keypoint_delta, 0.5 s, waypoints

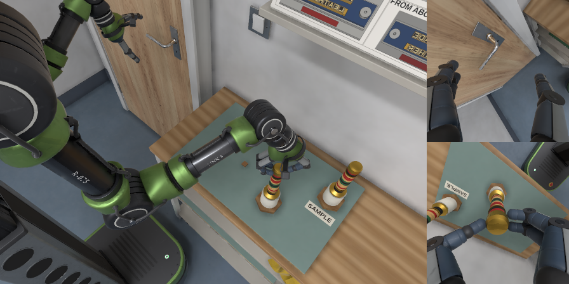R 168 739 392, -2 100 -1, -100 -2 8, 32, tips 0 -26 127, 12 22 130, -12 22 130. L -283 658 883, 37 76 54, -3 59 -81, 126, tips 0 75 145, 12 -74 147, -12 -74 147. Base. Camera 1775, -2 83 56, 100 2 0

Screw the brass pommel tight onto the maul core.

R500499499499499516510501489t500501499i500500500m500500500 L500500500 B500500500
